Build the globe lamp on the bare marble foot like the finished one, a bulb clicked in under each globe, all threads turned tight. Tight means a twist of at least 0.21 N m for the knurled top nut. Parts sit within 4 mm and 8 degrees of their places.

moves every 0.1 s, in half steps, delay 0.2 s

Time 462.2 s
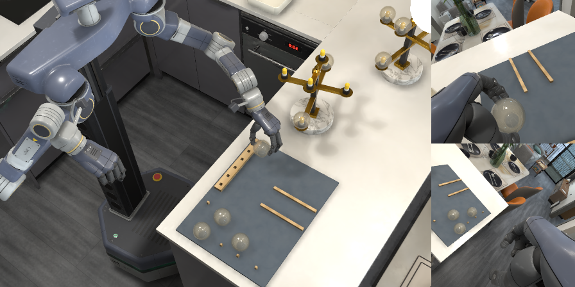C553 R407800449500600500594500465024t515520625i515574626m506544575r490540566l479540559e330805453 L513870521484595475416500554053t515490624i524421625m506422625r490458556l478458551e476849619

L552412538500488500500e532448503
L552412535500488500500e531446501
L552412535500488500500e530444500
L551412537500488500500e527442499
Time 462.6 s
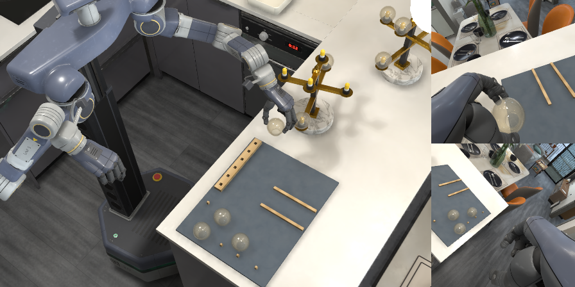C553 R407800450500600500594500465024t515520625i515574626m506544575r490540566l479540559e330805453 L524851529486595473411500546053t515490624i524421625m506422625r490458556l478458551e484838621

L552414538500486500500e523442497
L556416540500486500500e520442497
L561424544500486500500e519440498
L569434548500484497500
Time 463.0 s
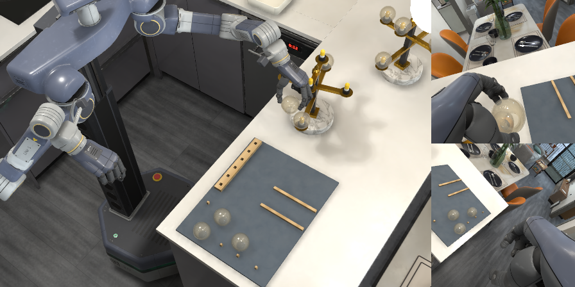C553 R407800450500600500594500465024t515520625i515574626m506544575r490540566l479540559e330805453 L536832536488595472407500537053t515490624i524421625m506422625r490458556l478458551e489826621

L575446551500482497500
L579460553500482500500
L581490556500480500500
L581518556499480498500
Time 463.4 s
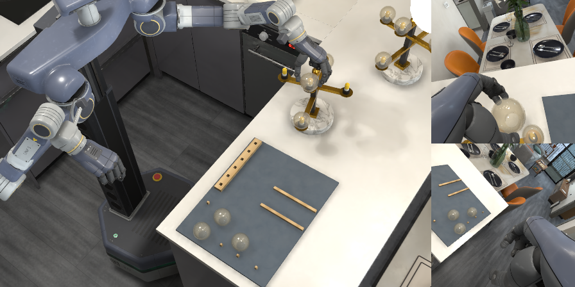C553 R407800450500600500594500465024t515520625i515574626m506544575r490540566l479540559e330805453 L552818546492595471403500526053t515490624i524421625m506422625r490458556l478458551e493814620

L581534556499480498500
L576536553502482499500e501492494
L561530544502486499500e501488494
L544522531500488497500
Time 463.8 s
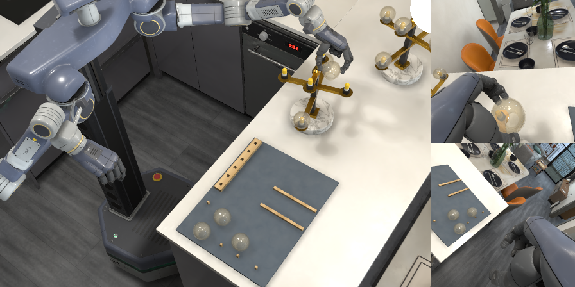C553 R407800450500600500594500465024t515520625i515574626m506544575r490540566l479540559e330805453 L570819557496595470401499512053t515490624i524421625m506422625r490458556l478458551e493810619

L521512517
hold
L497498502
L498498501
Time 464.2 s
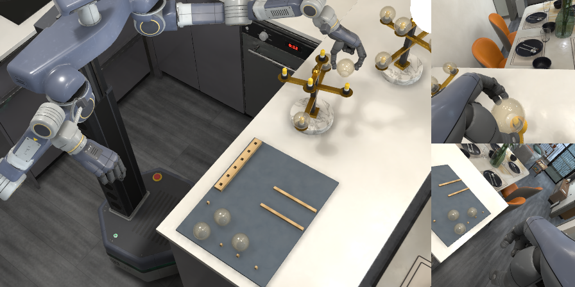C553 R407800450500600500594500465024t515520625i515574626m506544575r490540566l479540559e330805453 L581825564499595470400500504053t515490624i524421625m506422625r490458556l478458551e494809618

hold
hold
hold
hold
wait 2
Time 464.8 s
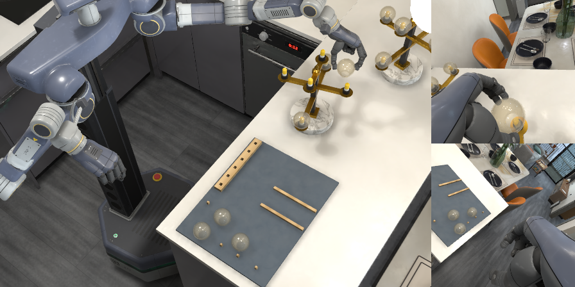C553 R407800450500600500594500465024t515520625i515574626m506544575r490540566l479540559e330805453 L581825564499595470400500503053t515490624i524421625m506422625r490458556l478458551e494809618

hold
L501522502
L508544501498500501500
L511558501
L511560501501500502500
L508554501
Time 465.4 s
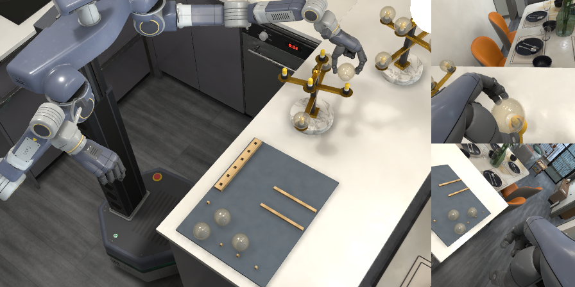C553 R407800450500600500594500465024t515520625i515574626m506544575r490540566l479540559e330805453 L582831564499595470400500503053t515490624i524421625m506422625r490458556l478458551e494811618

L504542502
L500528503
L497522502
L497518502
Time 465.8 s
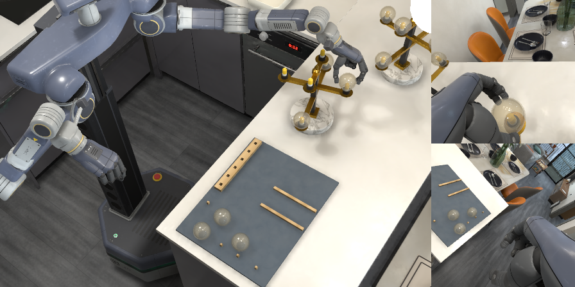C553 R407800450500600500594500465024t515520625i515574626m506544575r490540566l479540559e330805453 L584842564498596470400499504053t515490624i524421625m506422625r490458556l478458551e493816616

L500518503
hold
hold
L496498501
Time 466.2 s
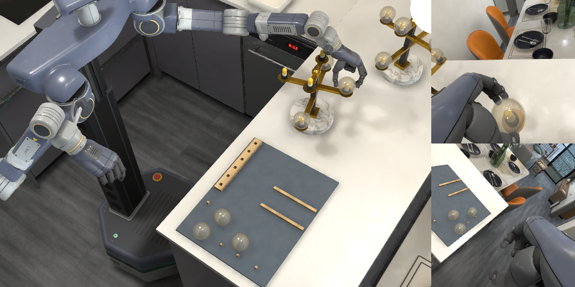C553 R407800450500600500594500465024t515520625i515574626m506544575r490540566l479540559e330805453 L584846564498596470400499503053t515490624i524421625m506422625r490458556l478458551e492819617

hold
hold
Lt501488499i499505500m500505499
Lt500496500i500502500m500502500
L498500501t500501500i500499500m500499500
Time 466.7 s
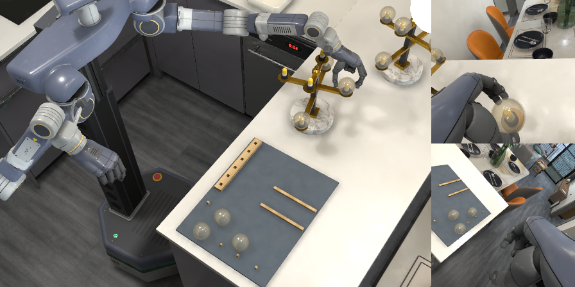C553 R407800450500600500594500465024t515520625i515574626m506544575r490540566l479540559e330805453 L584846564498596471400499503053t515490624i524421625m506422625r490458556l478458551e492819617

Lt500502500i500498500m500498500
Lt500503500i500497500m500497500
Lt500504500i500496500m500496500
Lt500508500i500490500m500489500r500500503l501502502
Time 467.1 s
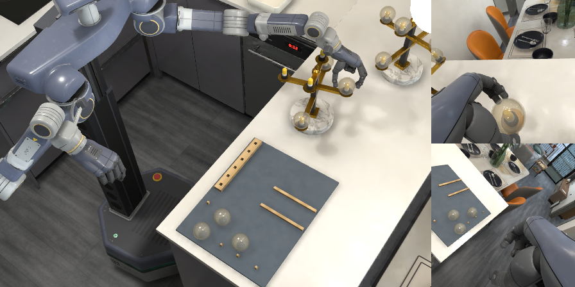C553 R407800450500600500594500465024t515520625i515574626m506544575r490540566l479540559e330805453 L584846564498596470400499503058t515492624i524419625m506420625r490458556l478458551e492819617

Lt500505500r500501504l500501503
Lt500502500r500500505l501502505
Lr500501504l500501503
Lr500500504l501502503
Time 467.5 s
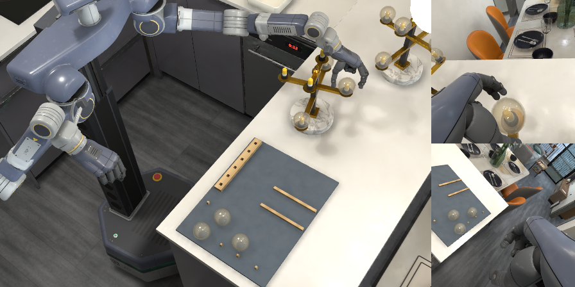C553 R407800450500600500594500465024t515520625i515574626m506544575r490540566l479540559e330805453 L584847564498596470400499503074t515499625i524410625m506409625r490458559l478459553e492819617

Ll501501503
L498492501r500500502
L498466501
L494436499r500501501l500500501e510460497
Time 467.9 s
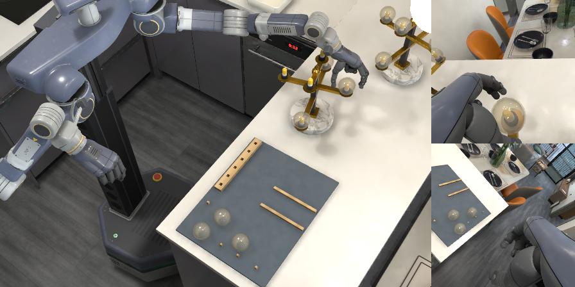C553 R407800450500600500594500465024t515520625i515574626m506544575r490540566l479540559e330805453 L584847564498596471400499503075t515499625i524409625m506408625r490459564l479461558e492819617

L482420486502502499500
L467422470502504499500r500501501
L446436446504508499500
L432456431506510498500
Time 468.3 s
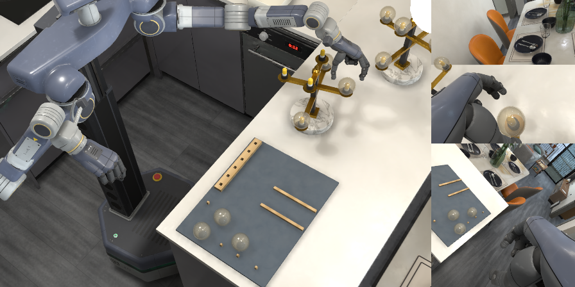C553 R407800450500600500594500465024t515520625i515574626m506544575r490540566l479540559e330805453 L582833561498596471400500504075t515499625i524409625m506408625r490459565l479461559e493813617

L424484425507510500500e501504484
L424508425507510500500e501510482
L425528426507510500500e498520481
L427542428507510500500
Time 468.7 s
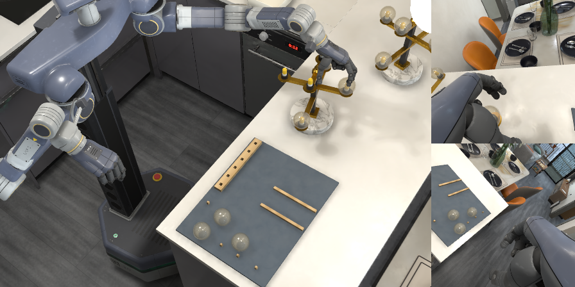C553 R407800450500600500594500465024t515520625i515574626m506544575r490540566l479540559e330805453 L567826546498597476401500511075t515499625i524409625m506408625r491460566l479461559e494812614

L430546428506510498500
L430546428506508498500
L428548429507508500500
L428546429507510500500e494518462
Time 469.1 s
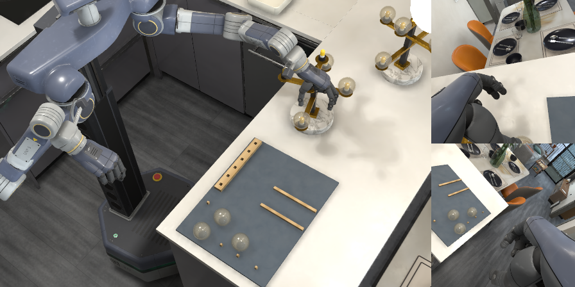C553 R407800450500600500594500465024t515520625i515574626m506544575r490540566l479540559e330805453 L550837529498598482402501519075t515499625i524409625m506408625r491460566l479461559e493819608

L430546428506510498500e494512459
L430546428506510498500e492514453
L428548429507510500500e488514449
L429546431506510498500e487512447
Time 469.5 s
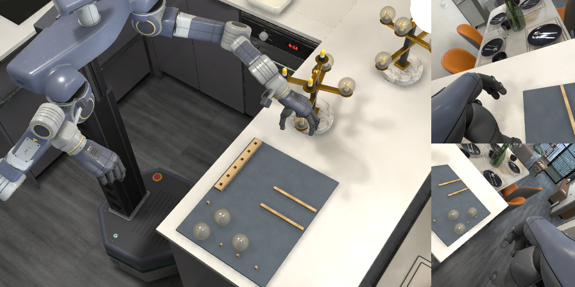C553 R407800449500600500594500465024t515520625i515574626m506544575r490540566l479540559e330805453 L536846515498599487403501525075t515499625i524409625m506408625r491460566l479461559e491822602

L429546431506508498500
L428546429506508498500
L430544428506510498500
L431546430507510500500e473504435
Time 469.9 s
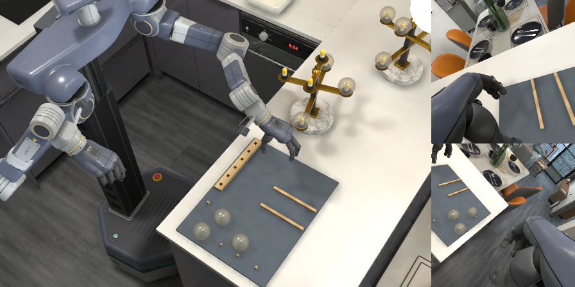C553 R407800449500600500594500465024t515520625i515574626m506544575r490540566l479540559e330805453 L521856499499600492405501531075t515499625i524409625m506408625r491460566l479461559e488825590

L429546431507510500500e469500433
L430542432504508499500e464500434
L439538441504508499500e464500440
L452530454503506498500e468500452
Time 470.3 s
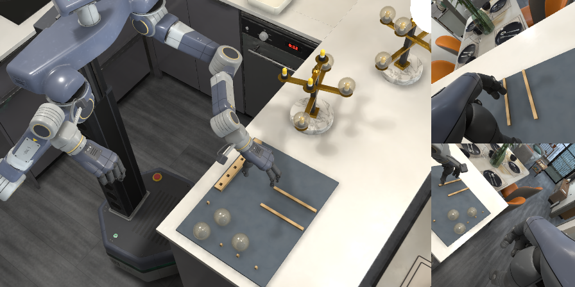C553 R407800449500600500594500465024t515520625i515574626m506544575r490540566l479540559e330805453 L505867483499600498408500539075t515499625i524409625m506408625r491460566l479461559e482826576

L475516477
L492504496
hold
hold
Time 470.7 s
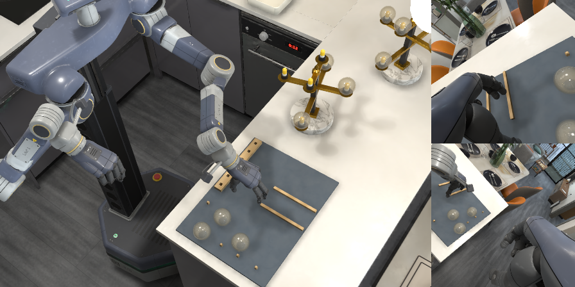C553 R407800449500600500594500465024t515520625i515574626m506544575r490540566l479540559e330805453 L497872475500600500409500541075t515499625i524409625m506408625r491460566l479461559e476826566

hold
hold
B497499495
B490494481
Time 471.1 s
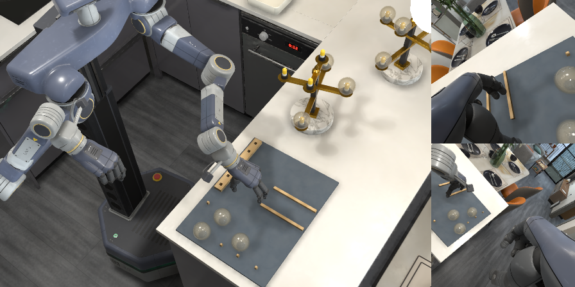C553 R407800450500600500594500465024t515520625i515574626m506544575r490540566l479540559e330805453 L497872475500600500409500541075t515499625i524409625m506408625r491460566l479461559e476826566

B481489463
B474485450
B472484447
B475486453
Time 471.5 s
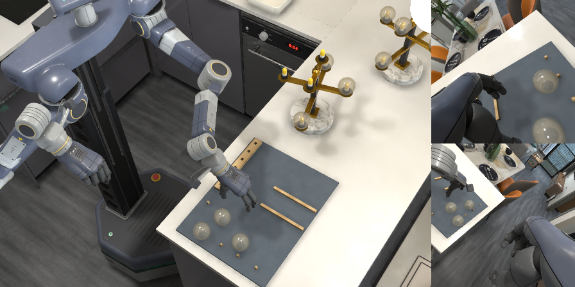C553 R393800448499600500591501458024t515520625i515574626m506544575r490540566l479540559e318805456 L484873466499600499412500548075t515499625i524409625m506408625r491460566l479461559e471826560

B483490468
B493496487
L521504504500500503500
hold
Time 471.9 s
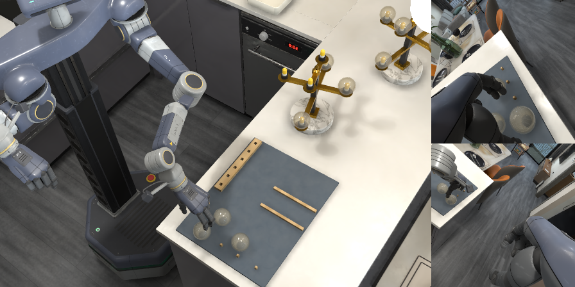C553 R362800447501600500585499447024t515520625i515574626m506544575r490540566l479540559e291805465 L456871454501600500419501559075t515499625i524409625m506408625r491460566l479461559e456826548

hold
hold
hold
hold
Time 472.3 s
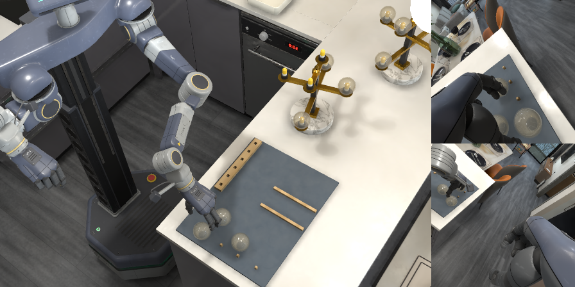C553 R368800447499600500585501448024t515520625i515574626m506544575r490540566l479540559e291804465 L461873454499600500419499558075t515499625i524409625m506408625r491460566l479461559e456826548

hold
hold
hold
L500518503
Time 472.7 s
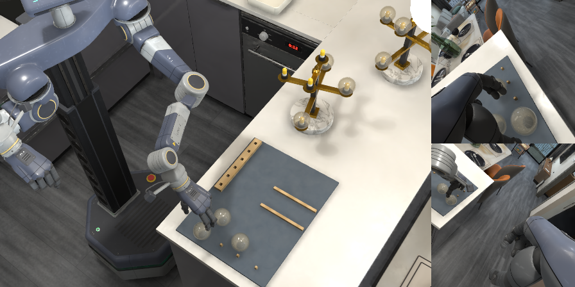C553 R365800447500600500585500448024t515520625i515574626m506544575r490540566l479540559e290805465 L458872454500600500419500559075t515499625i524409625m506408625r491460566l479461559e456826547

L495538504
L496554505
L501558504
L502552503
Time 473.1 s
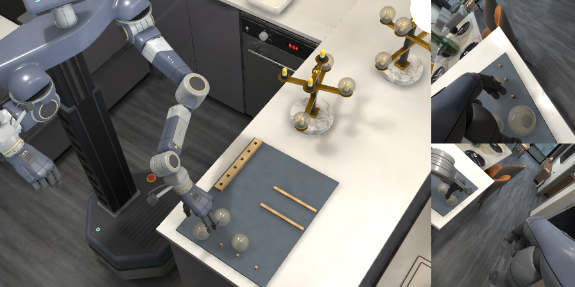C553 R366800447500600500585500448024t515520625i515574626m506544575r490540566l479540559e290805465 L459878454500600500419500559075t515499625i524409625m506408625r491460566l479461559e455828548

L502540503500500500500
L501522504
R498498504
hold
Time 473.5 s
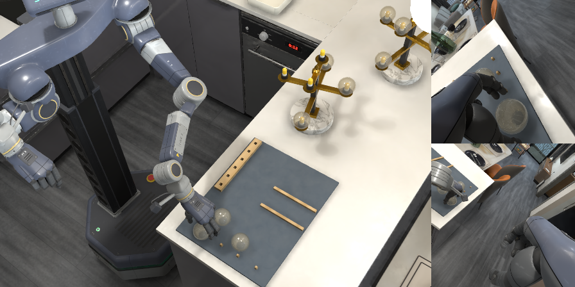C553 R366800447500600500585500448024t515520625i515574626m506544575r490540566l479540559e290805465 L459889454500600500419500559075t515499625i524409625m506408625r491460566l479461559e452833548

hold
L500506503
L500514503t500497500i500505500m500504500
L500512503t500496500m500505500
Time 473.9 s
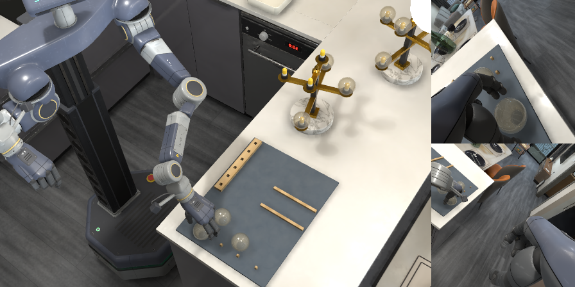C553 R365800447500600500585500448024t515520625i515574626m506544575r490540566l479540559e290805465 L459889454500600500419500559075t515499625i524409625m506408625r491460566l479461559e452833548

Lt500496500i500505500m500505500
Lt500496500i500505500m500505500
Lt500496500i500505500m500505500
L500498503t500496500i500505500m500505500
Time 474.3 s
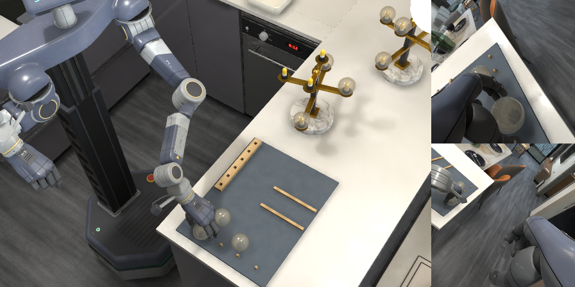C553 R365800447500600500585500448024t515520625i515574626m506544575r490540566l479540559e290805465 L459891454500600500419500559066t515495625i524415625m506414625r491460566l479461559e452834548

Lt500496500i500505500m500505500
Lt500496500i500505500m500505500
Lt500501500i499500500m500505500
Lt500495500i499502500m500502499
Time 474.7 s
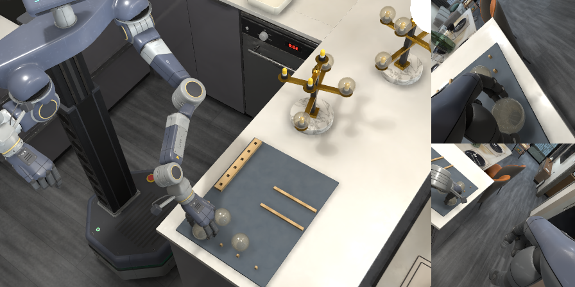C553 R365800447500600500585500448024t515520625i515574626m506544575r490540566l479540559e290805465 L459891454500600500419500559056t515491625i524420625m506420626r491460566l479461559e452834548

Lt501488500i499504500m500503499r500500498l500499498
Lt501483498i500507499m500505498r500500497l501500497
Lt501485499l501500497
Lt500485498i499509499m500508498r500500497l501500497
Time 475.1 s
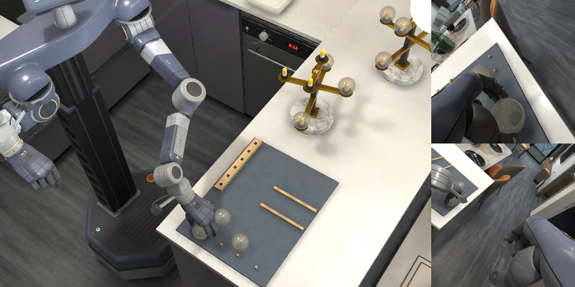C553 R365800447500600500585500448024t515520625i515574626m506544575r490540566l479540559e290805465 L459891454500600500419500559055t515490625i524421626m506420625r491460565l479461558e452834548

Lm500508499r500500497
Ll500500498
Lt501485499r499500497l500500498
hold
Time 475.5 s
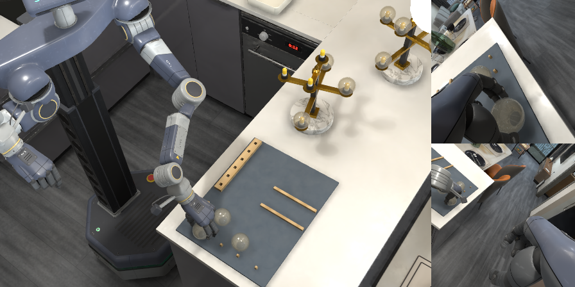C553 R365800447500600500585500448024t515520625i515574626m506544575r490540566l479540559e290805465 L459891454500600500419500559054t515490624i524421625m506421625r491460561l479461555e452834548

hold
L501466504r500499498l500499499e509482495
L502434509
L511418524
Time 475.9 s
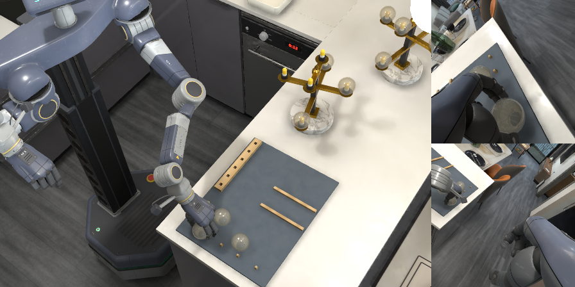C553 R365800447500600500585500448024t515520625i515574626m506544575r490540566l479540559e290805465 L459890454500600500419500558054t515490624i524422625m506421625r490460558l479461553e452834548

L523418546i499507499r500499499l500499499
L534426564
L541440579500498500500e554492560
L547454590r500498499l500499500e552496568
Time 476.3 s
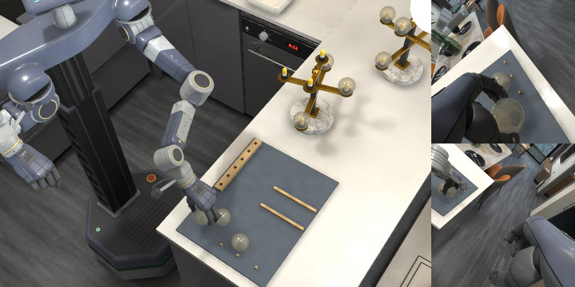C553 R365800447500600500585500448024t515520625i515574626m506544575r490540566l479540559e290805465 L463873460500600499419500558054t515490624i523421625m506421625r490459557l478459551e459830552

L549462593e546504576
L550466595503498500500e537506578
L550466595e533504578
L549466593e527504580
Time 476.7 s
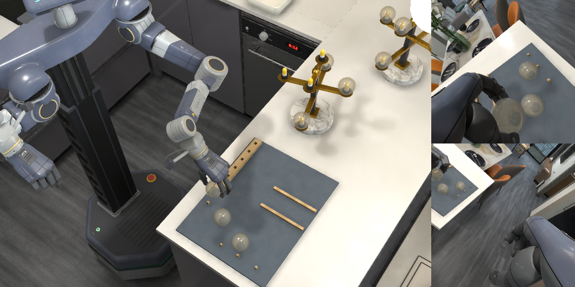C553 R366800447500600500585500448024t515520625i515574626m506544575r490540566l479540559e290805465 L475862481500600500418500557054t515490624i523421625m506421625r490457556l478458551e472830572

L549466593e522502581
L552466594500498500500e517500581
L552466594e511500580
L549464593e506498576
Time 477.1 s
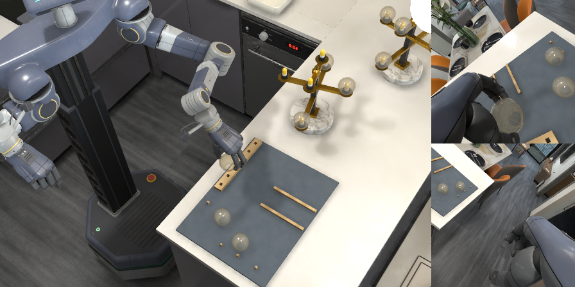C553 R365800447500600500585500448024t515520625i515574626m506544575r490540566l479540559e290805465 L484856499500600500418500557054t515490624i523421625m506421625r490457556l478458551e476831585

L549464593e501496577
L549466593500498500500t502484498e499494577
L549466593e494494570
L549466593501498502500e491492567
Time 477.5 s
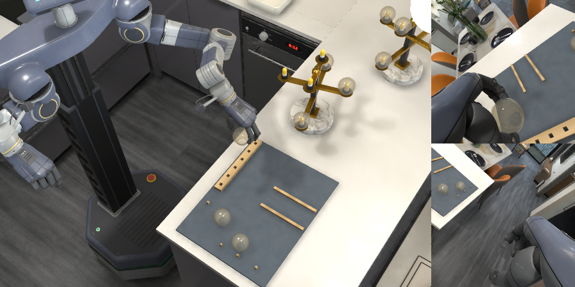C553 R365800447500600500585500448024t515520625i515574626m506544575r490540566l479540559e290805465 L497848521500600499417501556054t515490624i523421625m506421625r490457556l478458551e478830608

L549466593e488490567
L549466593
L551464592500498500500
L551464592
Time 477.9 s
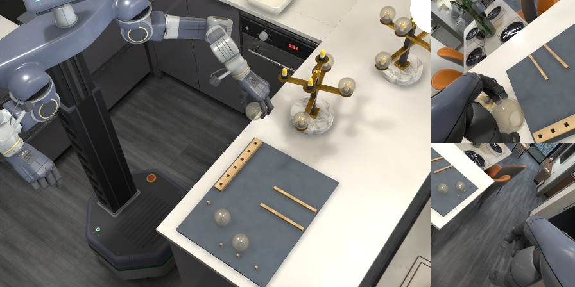C553 R366800447500600500585500448024t515520625i515574626m506544575r490540566l479540559e290805465 L507841538500600500417500555054t516490624i523421625m506421625r490457556l478458551e476829619

L549466593e483484551
L549466593502498499500e484482548
L549464593e485482542
L548466592e487482535
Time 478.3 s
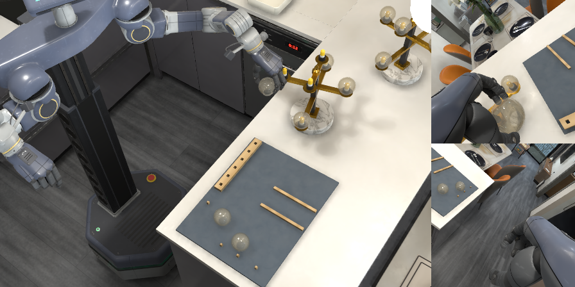C553 R366800447500600500585500448024t515520625i515574626m506544575r490540566l479540559e290805465 L518834558500600500416500554054t516490624i523421625m506421625r490457556l478458551e472827631

L545466589500498500500e489480531
L540470578e491480525
L532476561e495482516
L517488535
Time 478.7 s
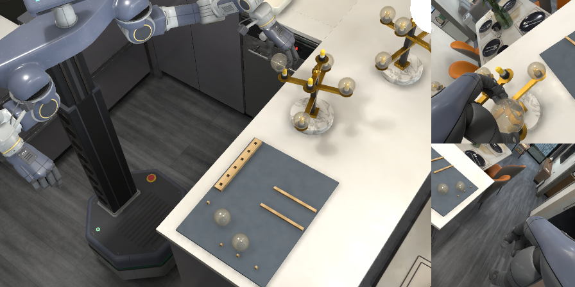C553 R366800447500600500585500448024t515520625i515574626m506544575r490540566l479540559e290805465 L529827578500600500415500553054t516490624i523421625m506421625r490457556l478458551e469823639

hold
Lt500485499i500508499
hold
L497498500
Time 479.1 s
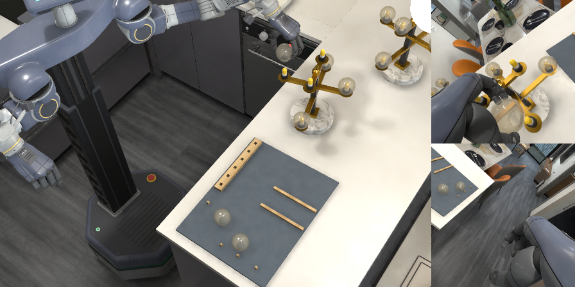C553 R366800447500600500585500448024t515520625i515574626m506544575r490540566l479540559e290805465 L533825584500600500415500553054t516490624i523421625m506421625r490457556l478458551e468821642

hold
hold
L497498500
hold
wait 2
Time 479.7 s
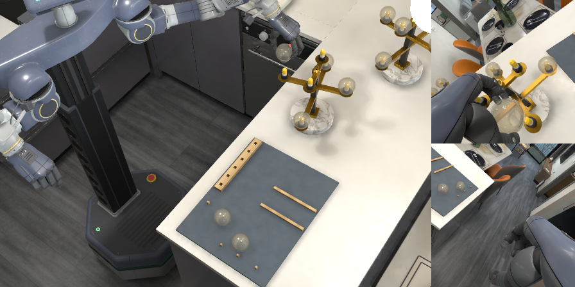C553 R366800447500600500585500448024t515520625i515574626m506544575r490540566l479540559e290805465 L533825584500600500415500553054t515490624i524421625m507421625r490457556l478458551e469821642

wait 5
L498520501
L500544500
L500558500
L499560498
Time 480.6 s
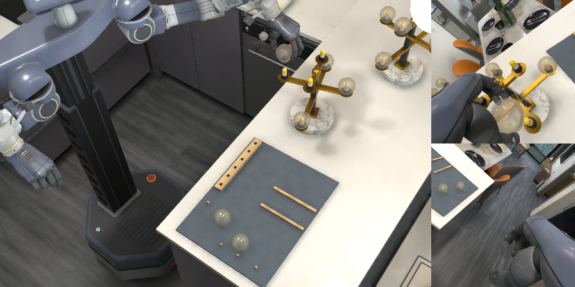C553 R366800447500600500585500448024t515520625i515574626m506544575r490540566l479540559e290805465 L533826583500600500415500553054t515490624i524421625m507421625r490457556l478458551e468822642

L499550498
L498538501
L498520501
hold
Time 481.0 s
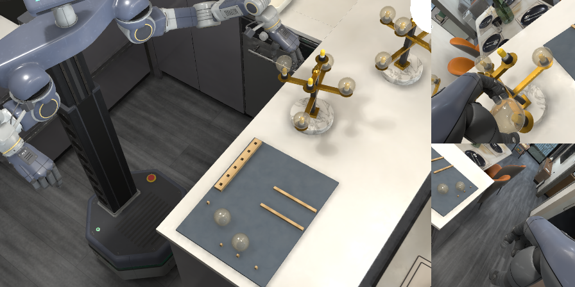C553 R366800447500600500585500448024t515520625i515574626m506544575r490540566l479540559e290805465 L533839583500600500415500553054t515490624i524421625m507421625r490457556l478458551e465831641

Lt502484499
hold
hold
L497500502
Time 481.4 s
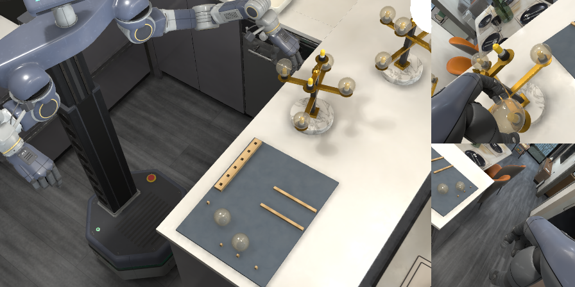C553 R366800447500600500585500448024t515520625i515574626m506544575r490540566l479540559e290805465 L533841583500600500415500553054t515490624i524421625m507421625r490457556l478458551e464832641

L498504504
L498510504e495502504
L498516501e494506505
L497520500
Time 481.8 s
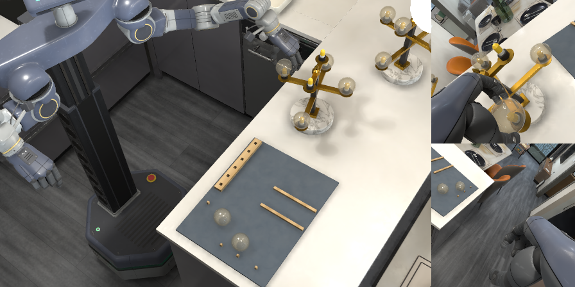C553 R366800447500600500585500448024t515520625i515574626m506544575r490540566l479540559e290805465 L533842583500600500415500553054t516490624i524421625m507421625r490457556l478458551e463833641

L497518500
L498510501
hold
L497500502498500501500
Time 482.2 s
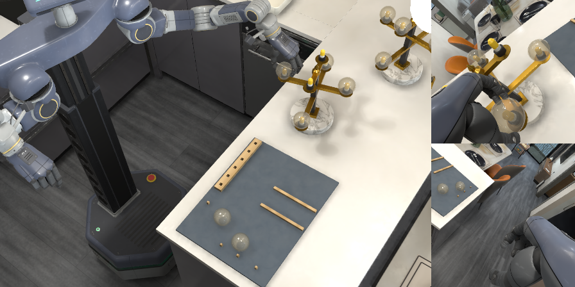C553 R366800447500600500585500448024t515520625i515574626m506544575r490540566l479540559e291805465 L533846583500600500415500553054t516490624i524421625m507421625r490457556l478458551e462835642

hold
hold
Lt500488499i499506499m500505499
L498498501t500496500i500502500m500502500
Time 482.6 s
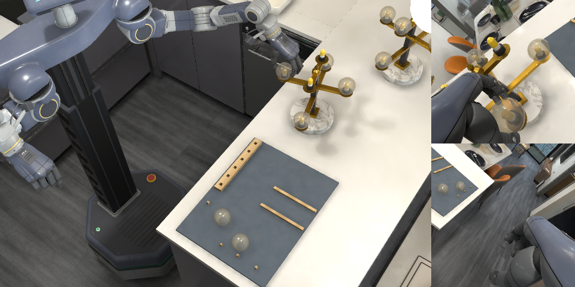C553 R366800447500600500585500448024t515520625i515574626m506544575r490540566l479540559e291805465 L533846583500600500415500553054t515490624i524421625m507421625r490457556l478458551e462835642

Lt500501500i500499500m500499500
Lt500502500i500498500m500498500
Lt500503500i500497500m500497500
Lt500504500i500496500m500496500
Lt500508500i500490500m500490500r500502504l501502502
Lt500505500m500491500r500501504l500501503
Lr500502507l500502506
